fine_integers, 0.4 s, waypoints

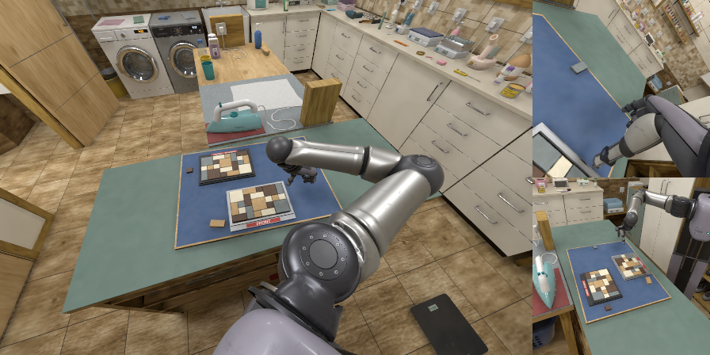R 200 -456 116, 1 1 -100, -70 -71 -2, 55, tips 12 -7 104, 12 85 105, 5 36 62, -8 34 56. Base. Head -57 52. Camera 89 -66 634, 34 -51 -79, -84 -55 0
19980,-45608,11595,-28914,11843,-77,5542,1196,-721,10416,1240,8529,10497,509,3634,6193,-816,3384,5553,0,0,0,-9900,9102

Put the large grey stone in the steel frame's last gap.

19449,-46780,13129,-29043,11878,-32,5527,1204,-745,10471,1242,8535,10545,511,3645,6151,-815,3385,5412,10,1,4,-9897,9102
